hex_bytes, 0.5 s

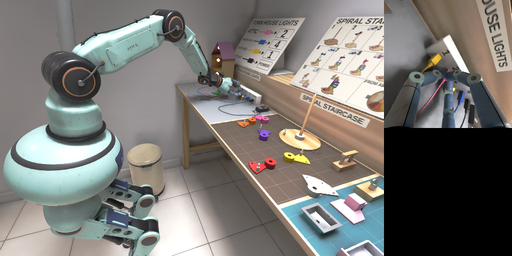R 285 356 1042, 85 44 27, 47 -45 -76, 3, tips 0 -13 145, 3 1 141, -10 8 145. Base. Camera 391, 1 51 86, 100 -1 0

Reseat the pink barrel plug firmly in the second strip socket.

80B7F284E78183781EEFD80087F7B37727A578B8957BD781800800800
